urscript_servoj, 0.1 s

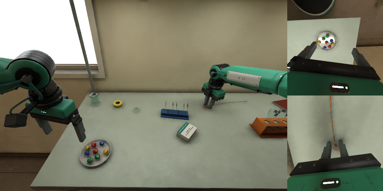R joints 102 36 -119 61 -70 75 88, 749 -361 14, 1 0 -100, -92 -38 -1, 24. L joints 118 59 -99 130 -69 94 -123, 414 245 169, -1 1 -100, 22 98 1, 110. Torso joints 512. Base. Head 1 35. Camera 144 1 500, 82 1 -57, 1 -100 0
servoj([1.7778, 0.6244, -2.0842, 1.0690, -1.2268, 1.3066, 1.5375]) # right
rq_move(200) # right
servoj([2.0638, 1.0301, -1.7258, 2.2632, -1.2024, 1.6332, -2.1392]) # left
rq_move(0) # left
set_torso([0.512])
set_base([0.000, 0.000, 0.0000])
set_head([0.0096, 0.6046])

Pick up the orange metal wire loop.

servoj([1.7693, 0.6230, -2.0843, 1.0661, -1.2289, 1.2992, 1.5365]) # right
servoj([2.0634, 1.0293, -1.7261, 2.2624, -1.2026, 1.6332, -2.1394]) # left
set_base([0.000, 0.000, 0.0001])
set_head([0.0123, 0.6057])
